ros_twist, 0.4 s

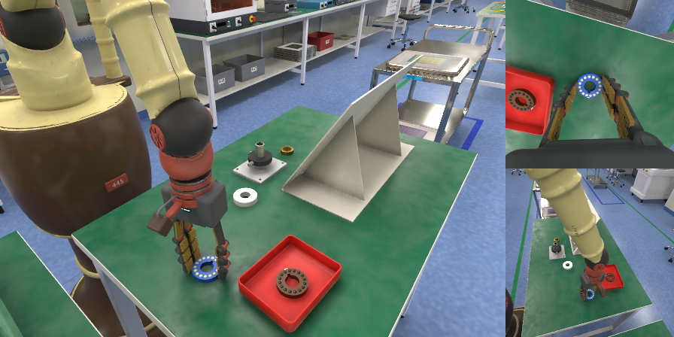R 585 -50 22, 0 1 -100, -97 -25 0, 54. Camera 908 -298 486, -53 65 -55, 78 62 -3

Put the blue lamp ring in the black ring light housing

twist: {linear: {x: -0.008, y: 0.022, z: 0.097}, angular: {x: -0.01, y: 0.00, z: 0.35}}
gripper: {position: 0.043}
